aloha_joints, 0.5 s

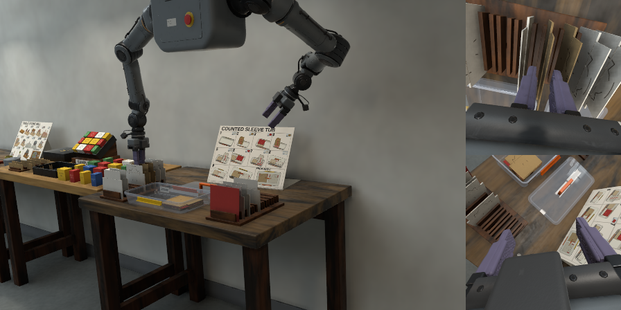R joints 55 15 -77 75 -70 8 -12, 389 71 1141, -39 56 -74, 53 79 32, 94. L joints 1 72 -65 56 -29 13 -7, 132 690 935, -6 -1 -100, 99 14 -6, 22. Torso joints 747. Base. Camera -1108 -1337 1398, 66 73 -19, 73 -68 -6
[0.025, 1.262, -1.136, 0.979, -0.513, 0.219, -0.120, 0.24, 0.963, 0.262, -1.335, 1.303, -1.229, 0.138, -0.214, 1.00, 0.747, 0.000, 0.000, 0.000]

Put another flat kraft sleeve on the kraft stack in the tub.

[0.025, 1.263, -1.135, 0.982, -0.514, 0.218, -0.120, 0.00, 0.963, 0.262, -1.335, 1.303, -1.229, 0.138, -0.214, 1.00, 0.747, 0.000, 0.000, 0.000]
